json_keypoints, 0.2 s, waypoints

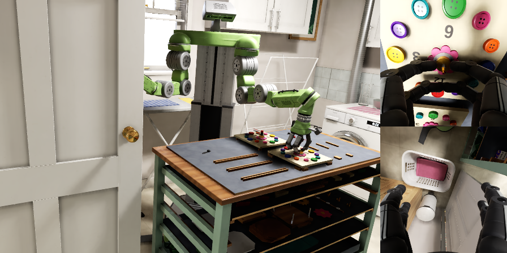R 477 -338 80, 0 0 -100, 49 87 0, 126, tips 18 -74 147, 18 74 147, -18 74 147, -18 -74 147. L 491 500 43, -4 -5 -100, 80 -60 0, 18, tips 19 16 129, 18 -18 129, -18 -7 123, -18 7 123. Base. Camera 1946 340 522, -94 -22 -27, -25 97 6
{"right": {"points": [476.5, -338.2, 200.0, 440.9, -401.9, 80.0, 512.8, -274.8, 80.0], "thumb": [18.4, -73.9, 146.6], "index": [18.4, 73.7, 146.7], "middle": [-18.4, 73.7, 146.7], "ring": [-18.4, -73.8, 146.6]}, "left": {"points": [495.7, 506.4, 162.7, 506.0, 488.9, 42.9, 475.7, 511.6, 43.0], "thumb": [18.7, 16.2, 128.7], "index": [18.4, -17.7, 129.3], "middle": [-18.4, -6.8, 123.4], "ring": [-18.4, 6.9, 123.3]}, "base": [0.0, 0.0, 0.000]}

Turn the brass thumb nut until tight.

{"right": {"points": [476.8, -338.4, 199.8, 441.1, -402.0, 79.7, 513.0, -274.8, 79.9], "thumb": [18.4, -73.8, 146.7], "index": [18.4, 73.6, 146.7], "middle": [-18.4, 73.6, 146.7], "ring": [-18.4, -73.7, 146.6]}, "left": {"points": [496.2, 506.4, 162.7, 500.0, 493.1, 43.0, 482.1, 507.5, 43.0], "thumb": [18.7, 3.2, 122.7], "index": [18.4, 3.3, 118.2], "middle": [-18.4, 1.2, 121.4], "ring": [-18.4, -1.2, 121.3]}, "base": [0.1, -0.1, 0.000]}
